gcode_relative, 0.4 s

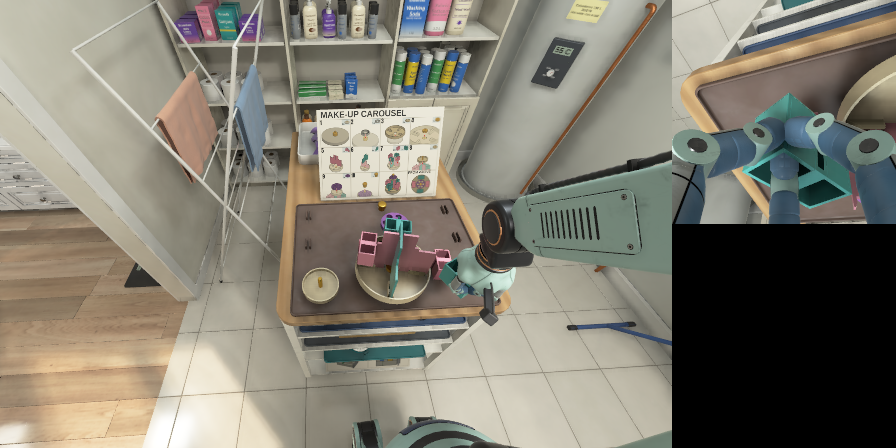R 293 -92 1013, 12 -14 -98, 74 67 0, 0, tips 0 -7 145, 7 4 145, -8 5 146. Base. Camera 49 205 1533, 64 -4 -76, -6 -100 0

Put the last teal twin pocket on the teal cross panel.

G91 G1 X0.3 Y50.8 Z42.4 A0.9 B-2.2 C33.1 S12.6
